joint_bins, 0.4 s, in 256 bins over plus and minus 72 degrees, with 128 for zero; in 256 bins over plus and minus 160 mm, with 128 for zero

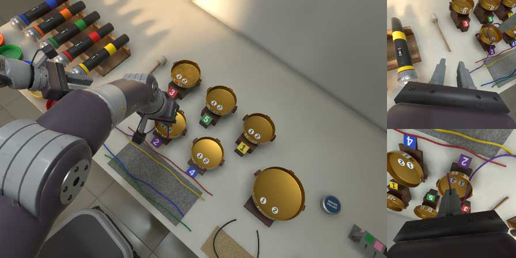R joints -26 77 -8 64 -20 36 7, 607 31 98, 28 -8 -96, -52 82 -22, 3. L joints 27 31 57 84 124 44 10, 501 264 109, 70 -30 -65, -39 -92 1, 30. Torso joints 786. Camera 401 -199 749, 34 22 -91, 71 -69 10

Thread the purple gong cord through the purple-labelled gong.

128 132 129 126 126 125 130 0 128 128 128 128 128 128 128 81 128
